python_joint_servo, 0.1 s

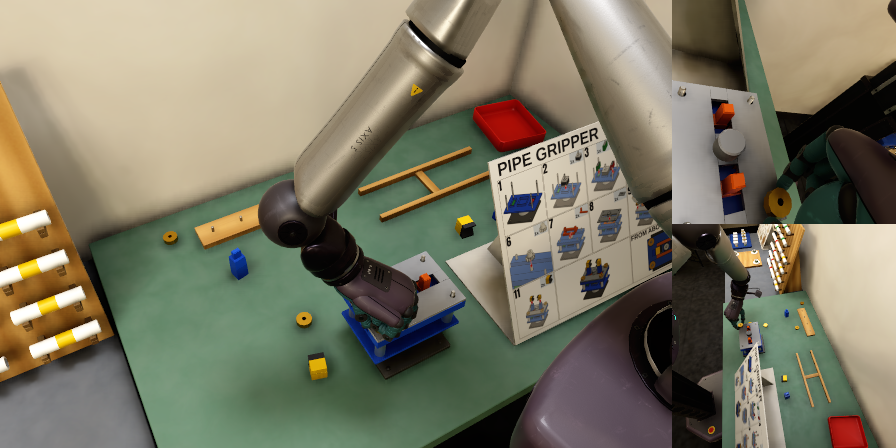R joints 4 62 38 102 138 -73 18, 373 100 127, 0 1 -100, -76 -65 -1, 14, tips 14 26 124, 16 66 125, 6 44 65, -10 41 58, -22 41 52. Torso joints 825. Camera 64 433 807, 53 -43 -73, -63 -78 0
arm.servo_j([0.075, 1.075, 0.666, 1.778, 2.409, -1.275, 0.315])
arm.gripper.move(0.014)
arm.move_thumb(0.014, 0.026, 0.124)
arm.move_index(0.016, 0.066, 0.125)
arm.move_middle(0.006, 0.044, 0.065)
arm.move_ring(-0.010, 0.041, 0.058)
arm.move_little(-0.022, 0.041, 0.052)
torso.move(0.825)

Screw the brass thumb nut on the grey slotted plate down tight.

arm.servo_j([-0.027, 1.033, 0.664, 1.918, 2.099, -1.262, 0.078])
arm.gripper.move(0.017)
arm.move_thumb(0.015, 0.024, 0.124)
arm.move_index(0.016, 0.068, 0.125)
arm.move_middle(0.006, 0.044, 0.071)
arm.move_ring(-0.010, 0.040, 0.062)
arm.move_little(-0.022, 0.041, 0.054)
